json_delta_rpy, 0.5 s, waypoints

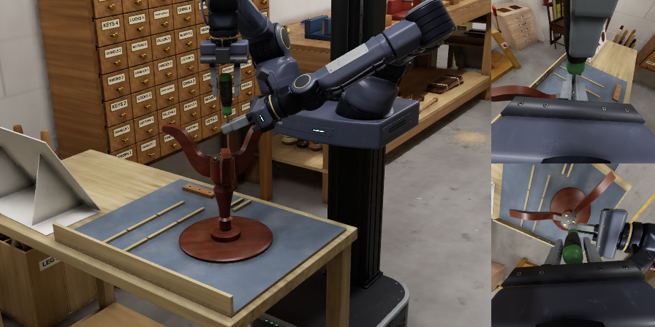R 542 23 421, 0 -1 -100, -54 84 -1, 41. L 541 22 327, 42 -80 -43, -89 -47 0, 5. Base. Camera 1725 1027 848, -72 -58 -37, -62 79 -3

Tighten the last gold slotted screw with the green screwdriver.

{"right": {"position": {"x": -0.2, "y": 0.2, "z": -0.1}, "rotation": {"roll": 0.0, "pitch": 0.0, "yaw": -0.2}, "grip": 0.01}, "left": {"position": {"x": 0.1, "y": 0.0, "z": 0.2}, "rotation": {"roll": -0.1, "pitch": -0.1, "yaw": 0.0}, "grip": 0.00}, "base": {"forward": 0.2, "left": 0.1, "turn_left": 0.0}}
